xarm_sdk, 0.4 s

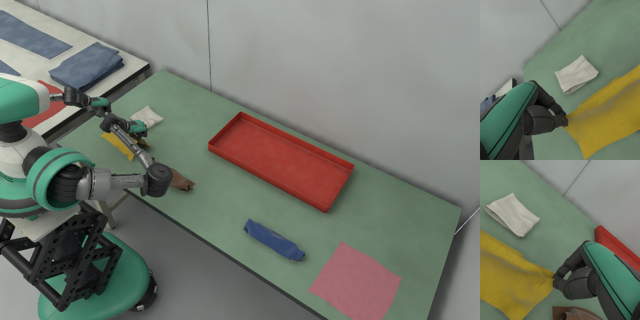R 467 -28 99, 6 -1 -100, 100 -7 6, 0, tips 13 42 124, 17 50 125, 6 45 62, -10 43 56, -22 42 51. L 474 189 98, 5 -2 -100, -100 8 -6, 0, tips 15 -43 125, 16 -56 127, 6 -45 63, -10 -43 56, -22 -42 51. Base. Camera -218 -1026 1274, 55 36 -76, 58 -82 3
right.set_servo_cartesian([466.8, -27.7, 98.9, 176.3, 0.1, 86.2])
right.set_gripper_position(0)
right.move_thumb(13.2, 41.8, 123.9)
right.move_index(17.1, 50.3, 125.3)
right.move_middle(6.1, 45.0, 62.4)
right.move_ring(-9.7, 43.3, 55.7)
right.move_little(-21.8, 41.6, 50.9)
left.set_servo_cartesian([473.6, 189.4, 98.4, -176.8, -0.7, -94.8])
left.set_gripper_position(0)
left.move_thumb(14.7, -43.2, 125.4)
left.move_index(16.0, -56.1, 126.7)
left.move_middle(6.3, -44.9, 63.1)
left.move_ring(-10.0, -42.7, 55.7)
left.move_little(-21.7, -41.5, 50.7)
base.move(0.0, 0.0, 0.0)

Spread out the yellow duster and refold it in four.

right.set_servo_cartesian([485.1, -28.6, 122.9, 174.8, 0.3, 86.2])
right.move_thumb(20.4, 78.9, 103.1)
right.move_index(24.9, 12.4, 100.3)
right.move_middle(6.1, 45.0, 62.8)
right.move_ring(-10.2, 42.8, 55.8)
right.move_little(-21.1, 40.8, 51.8)
left.set_servo_cartesian([491.6, 188.9, 122.4, -175.0, -0.5, -94.7])
left.move_thumb(20.6, -86.1, 102.3)
left.move_index(24.9, -14.3, 102.2)
left.move_middle(6.3, -44.8, 62.8)
left.move_ring(-10.1, -43.0, 55.4)
left.move_little(-21.0, -40.7, 51.4)
